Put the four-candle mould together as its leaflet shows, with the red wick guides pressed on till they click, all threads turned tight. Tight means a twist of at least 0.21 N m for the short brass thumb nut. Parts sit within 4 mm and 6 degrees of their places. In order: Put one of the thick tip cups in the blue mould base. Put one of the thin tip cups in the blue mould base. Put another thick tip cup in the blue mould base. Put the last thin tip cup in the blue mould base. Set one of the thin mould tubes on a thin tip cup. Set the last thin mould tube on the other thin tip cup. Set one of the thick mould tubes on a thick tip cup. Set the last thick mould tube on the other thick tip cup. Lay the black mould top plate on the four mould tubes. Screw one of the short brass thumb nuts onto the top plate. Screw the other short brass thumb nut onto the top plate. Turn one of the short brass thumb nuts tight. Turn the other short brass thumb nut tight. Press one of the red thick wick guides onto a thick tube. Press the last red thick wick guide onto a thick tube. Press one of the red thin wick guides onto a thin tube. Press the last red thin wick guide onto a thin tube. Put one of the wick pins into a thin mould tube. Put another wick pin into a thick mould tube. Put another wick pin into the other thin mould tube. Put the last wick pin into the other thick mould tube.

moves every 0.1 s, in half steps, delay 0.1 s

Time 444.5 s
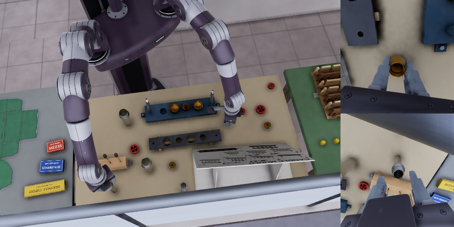C566 R420801307500600500421500439050e412702362 L544831385500600500510500599031e522719422

L410462497500474500500
L400472497500472500500
L397480502501472502500
L398482504501474502500
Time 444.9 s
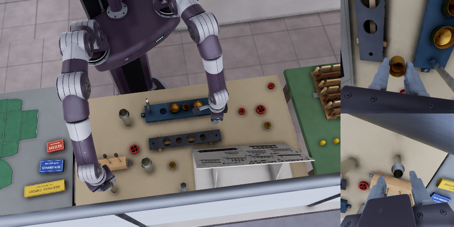C566 R419801307500600500421500439050e412702362 L526823384501600500491500600031e511708420

L398482511501474502500
L398480521498472501500
L400482530498472501500
L404484535501472502500
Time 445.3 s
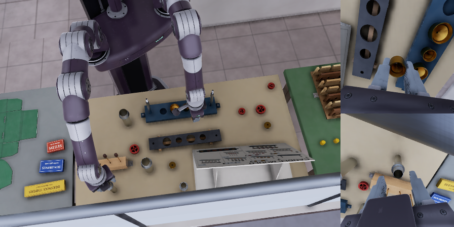C566 R419801307500600500421500439050e412702362 L503820386501600500471501596031e496701418

L405486544501472502500
L406490545500472500500
L415504544501474502500
L426520541500476503500
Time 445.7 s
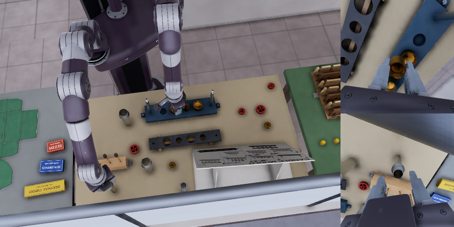C566 R419801307500600500421500439050e412702362 L483817394501600500452501588031e482695419

L450532527498482501500
L476536515500488500500
L492524506501492502500
hold
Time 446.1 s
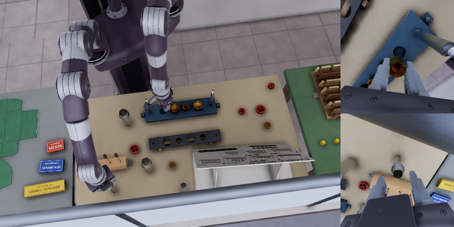C566 R419801307500600500421500439050e412702362 L471824400501600500440500580031e473699418

hold
hold
R496512505 L493504500
R495528506 L489512498
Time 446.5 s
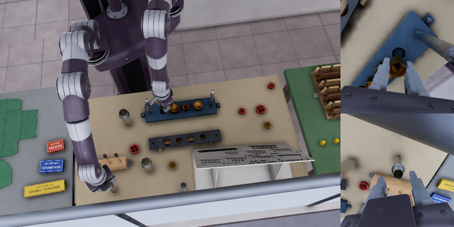C566 R419801307500600500421500439050e412702362 L471825400500600500439500579031e473700418

R496536505 L489520498
R498534504498502501500 L494524499
R499528506 L498522501
R501522504500500500460 L501518504
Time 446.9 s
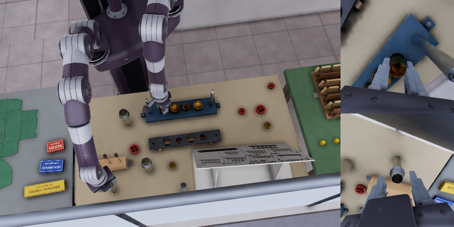C566 R418808308500600500421500439050e412707360 L469829399500600501439500579031e472704416

R501510504500500500460 L501516504
R500502503499500498460 L500514503
R500496503499500498476 L501508502
hold
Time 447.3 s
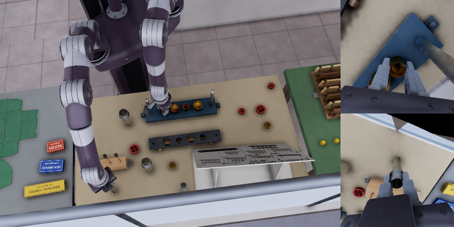C566 R419812308500600500420500439024e412709360 L469833399500600501439500579031e471708415

hold
L500498503
R501498502
hold
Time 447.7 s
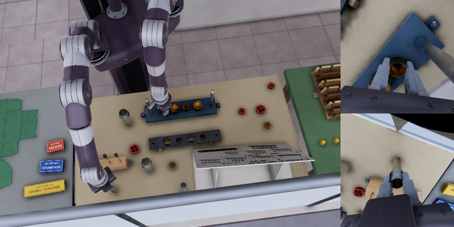C566 R418812308500600500420500439024e412709360 L469834399500600500439500579031e472709415

hold
L500500503500500500511
hold
hold
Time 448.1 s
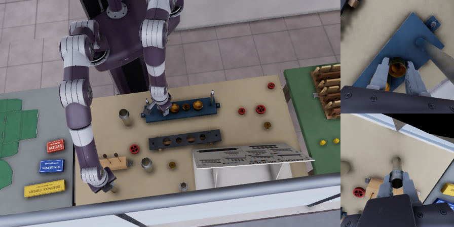C566 R419812308500600500420500439024e412709360 L469834399500600500439500579042e471709415

L501498502
R501492504 L501494502
R503472508 L501472502499498498500
R511450514 L505448506499492498500
R527434532 L520436517498482501500
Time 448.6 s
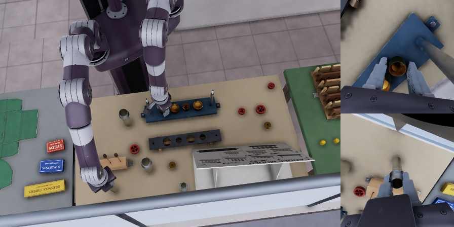C566 R419810308500600500420500439024e412707360 L469832399500600500438500579042e471707415

R543428550 L539440528498472501512
R554430559501500502500 L558454541500464500500
R559438566 L572474549503462500500
R562442569 L578494551501462502500
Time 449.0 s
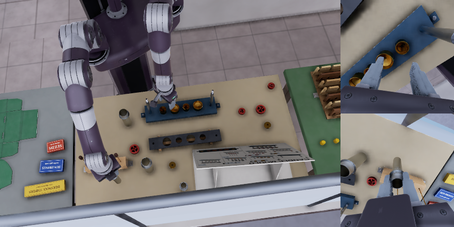C566 R427796317500600499420499440024e417693368 L477820405500600499424501566054e478694420

R562446569e515472526 L578506551500462500500e570502500
R562450573e515482526 L578516554500462500500e576512495
R560454577e525452554 L574526555500462500500e545512496
R561462584 L572530553500464500500
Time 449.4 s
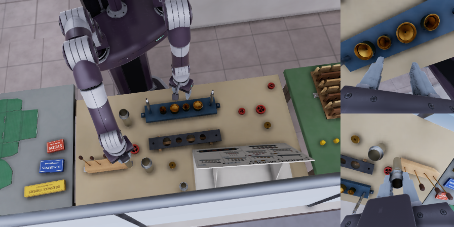C566 R440785332500600500420500440024e423682380 L494820415500600500409500542054e493694422

R560470587 L569528548500466500500
R557482590 L553524540500472500500
R552492593 L538516527499480498500
R548504594 L518508514
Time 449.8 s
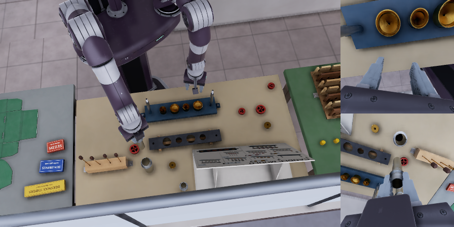C566 R453779350500600499420499440024e428673392 L508826424499600500402499518054e509699425

R544514595 L505502506
R539524596
R536530595
R536536595 L498498501500498500500
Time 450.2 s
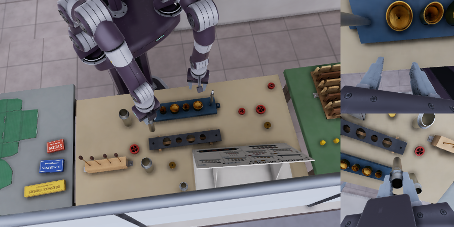C566 R462782370500600499420499440024e433671402 L511827426500600499401500514054e512701426

R534540595
R530542587
R526544578
R519542558
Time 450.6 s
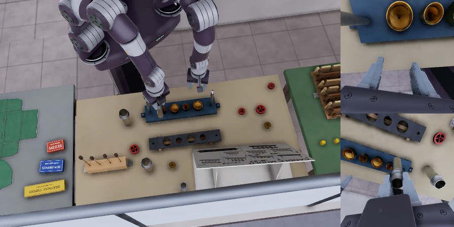C566 R470790389500600499420499440024e441674409 L511827426500600499401500513054e511701426

R512534536
R506520518500500500500
R500506507
hold
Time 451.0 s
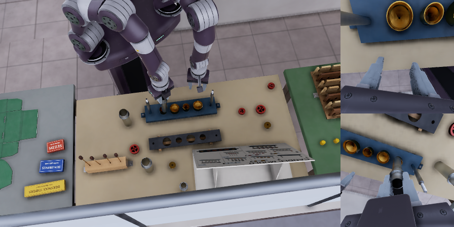C566 R473798398500600500420500439024e447678411 L511827426500600499401500513054e511701426

hold
hold
hold
L500500500
R497498500 L499500498
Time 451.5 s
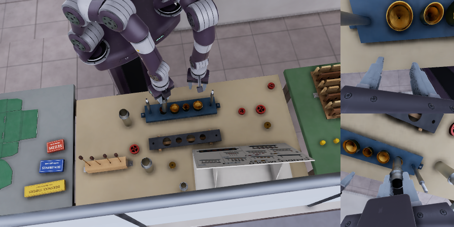C566 R473798398500600500420500439024e447678411 L511827426500600499401500513054e511701426

L497498500
hold
R497500502
hold
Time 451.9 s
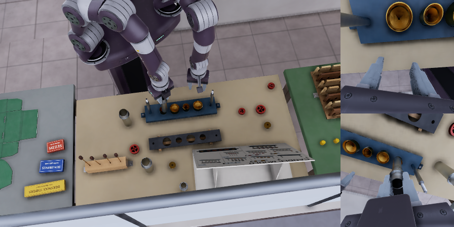C566 R473798398500600500420500439024e447678411 L511827426500600499401500513054e511701426

R495500506
R488502514
R485508516
R490512513
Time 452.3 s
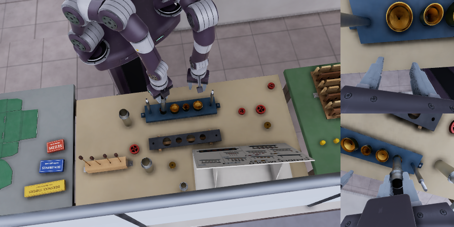C566 R471799400500600500420499439024e447678412 L511827426500600499401500513054e511701426

R493514508
R497514502
R498516501
R498516501
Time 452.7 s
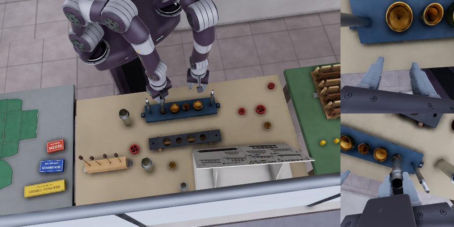C566 R470802401500600500420500439024e448680411 L511827426500600499401500513054e511701426

R498512501
hold
R498500501
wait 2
R498500501500500500510
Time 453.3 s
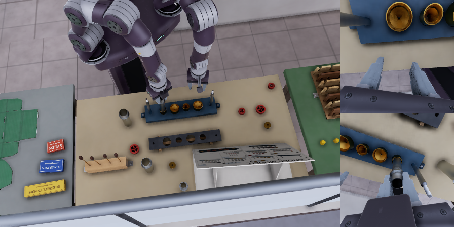C566 R470804401500600500420500439024e449682411 L511827426500600499401500513054e511701426

hold
hold
hold
R500484503 L501488502
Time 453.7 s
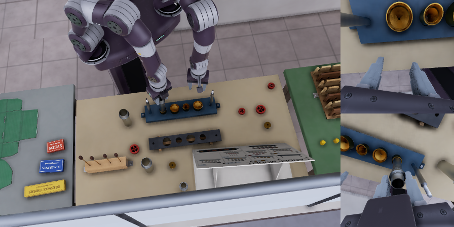C566 R470805401500600500420500439034e449682411 L511827426500600499401500513054e511701426

R501458502 L504468502
R501442494 L515460504
R498444481 L532466503
R500464460500500500506 L552476503
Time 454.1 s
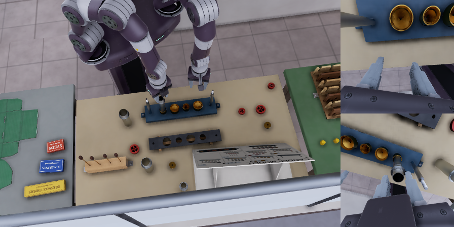C566 R470796400500600500420500439034e444675412 L513821426500600499401500513054e513694430

R505494436 L570486503
R506518418 L579496506502500499500
R506532411500500500500 L578506504
R504544415 L567510502
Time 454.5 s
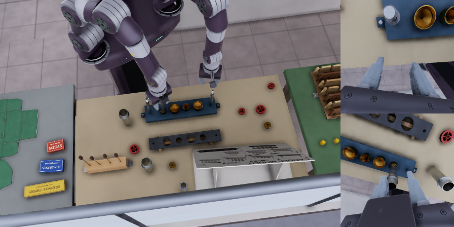C566 R471795388500600500420500439040e444677406 L526819427500600500401500513054e521693435

R500560427 L548512501
R499562446 L528508501
R498552461 L511502502
R499532478
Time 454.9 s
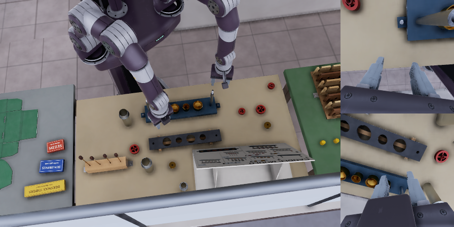C566 R472806372500600501420500439040e448689393 L538822427500600500401500513054e528696438

R498514491
hold
hold
R498498501
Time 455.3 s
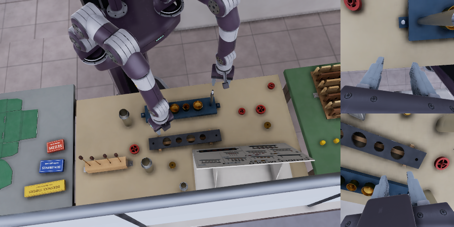C566 R473811369500600500420500439040e449693390 L538822427500600500401500513054e528696438

B504501501
B516504501
B530508501
L506504495 B540511501
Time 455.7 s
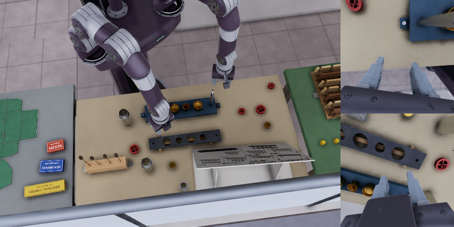C566 R474810368500600500421500439040e451693389 L539821427501600499401501513054e531697436

B543512501
B538511501
B526508501
hold
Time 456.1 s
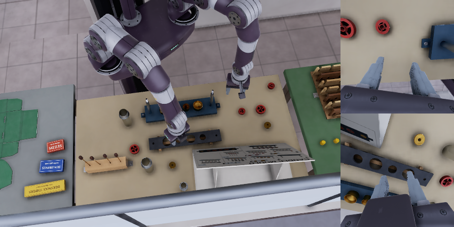C566 R491812355500600500421500439040e465693378 L555823415500600500401500513054e545697426

hold
hold
hold
hold
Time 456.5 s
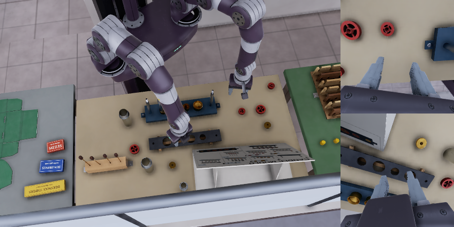C566 R491810356500600499421500439040e467692377 L556821415501600499401501513054e547696425

hold
hold
hold
hold
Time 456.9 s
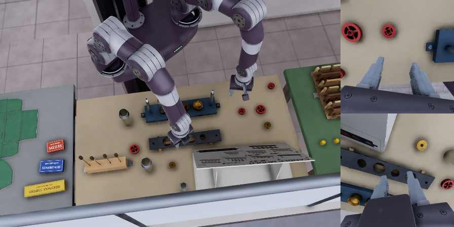C566 R492811354500600500421500439040e468693376 L557822414500600500401500513054e547697424

hold
R499494476 L518508501
R496488448 L538516504
R489482426495500496500 L550522507
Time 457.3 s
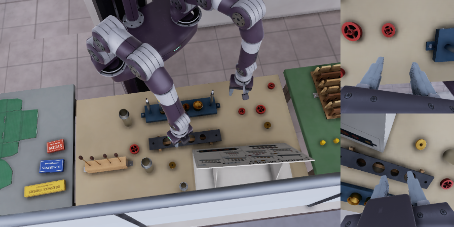C566 R492810353500600500421500439040e467693376 L558823414500600500401500513054e548698425

R482476413488500491500 L554524509
R474470409482500486500 L546520508500500500500
R472468409478500484500 L532512506
R488466404475500484500 L518504504
